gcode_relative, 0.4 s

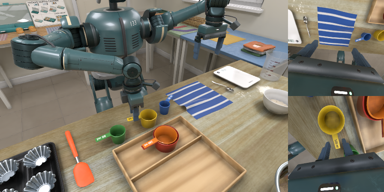R 433 -74 71, 0 0 -100, 99 -11 0, 38. L 388 295 242, 0 0 -100, 0 -100 0, 110. Base. Camera 897 -240 528, -73 33 -60, 42 91 -1

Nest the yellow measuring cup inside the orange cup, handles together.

T1 G91 G1 X0.0 Y-0.2 Z-11.5 A0.0 B-0.1 C-0.5 S37.9
